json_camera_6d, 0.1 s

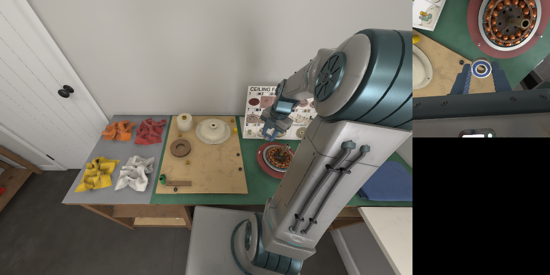R 275 -10 674, 0 64 77, 60 61 -51, 34. Base. Camera 716, 0 -64 -77
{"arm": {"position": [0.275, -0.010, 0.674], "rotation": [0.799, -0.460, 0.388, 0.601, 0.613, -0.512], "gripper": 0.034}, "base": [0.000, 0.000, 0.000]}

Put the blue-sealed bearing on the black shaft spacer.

{"arm": {"position": [0.321, -0.004, 0.663], "rotation": [0.799, -0.460, 0.386, 0.601, 0.612, -0.514], "gripper": 0.028}, "base": [0.000, 0.000, 0.000]}
